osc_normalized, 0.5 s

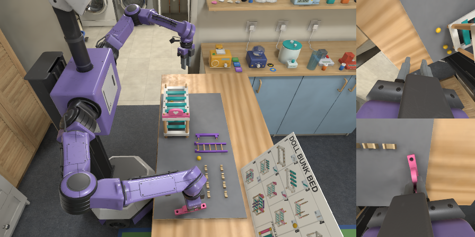R 475 -440 47, 0 0 -100, 21 -98 0, 11. L 480 320 190, 0 -1 -100, -66 -75 0, 30. Base. Camera 434 -801 926, 0 69 -72, 100 -1 -1

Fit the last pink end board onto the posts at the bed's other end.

[0.001, -0.001, 0.185, -0.001, 0.003, -0.013, 1.00, 0.000, 0.000, 0.000, 0.000, 0.000, 0.000, 0.37, 0.000, 0.000, 0.000]
